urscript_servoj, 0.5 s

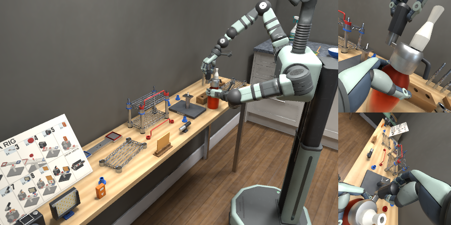R joints 155 29 3 117 -1 -11 -52, 492 -227 256, 0 0 -100, 82 57 0, 26, tips 12 20 104, 18 59 105, 3 59 105, -10 53 102. L joints 66 -7 57 79 -35 46 -23, 449 -267 120, 13 -95 -27, -99 -14 -1, 70, tips 14 2 105, 17 -82 106, 3 -79 107, -11 -81 104. Torso joints 836. Base. Camera 428 1490 914, 16 -86 -49, -98 -18 1
servoj([2.7007, 0.5085, 0.0483, 2.0441, -0.0135, -0.1872, -0.9003]) # right
rq_move(172) # right
set_thumb([0.012, 0.020, 0.104]) # right
set_index([0.018, 0.059, 0.105]) # right
set_middle([0.003, 0.059, 0.105]) # right
set_ring([-0.010, 0.053, 0.102]) # right
servoj([1.1605, -0.1304, 0.9918, 1.3845, -0.6024, 0.7964, -0.4065]) # left
rq_move(35) # left
set_thumb([0.014, 0.002, 0.105]) # left
set_index([0.017, -0.082, 0.106]) # left
set_middle([0.003, -0.079, 0.107]) # left
set_ring([-0.011, -0.081, 0.104]) # left
set_torso([0.836])
set_base([0.000, 0.000, 0.0000])

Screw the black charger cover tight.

servoj([2.6765, 0.1286, 0.2581, 2.1514, 0.5358, 0.0582, 0.3938]) # right
rq_move(218) # right
set_thumb([0.018, 0.049, 0.093]) # right
set_index([0.017, 0.041, 0.099]) # right
set_middle([0.004, 0.048, 0.101]) # right
servoj([1.1557, -0.1330, 0.9914, 1.3755, -0.6002, 0.7924, -0.4033]) # left
rq_move(83) # left
set_thumb([0.012, -0.034, 0.104]) # left
set_index([0.017, -0.068, 0.108]) # left
set_middle([0.004, -0.064, 0.105]) # left
set_ring([-0.010, -0.073, 0.105]) # left
set_torso([0.838])
set_base([0.000, 0.000, -0.0002])
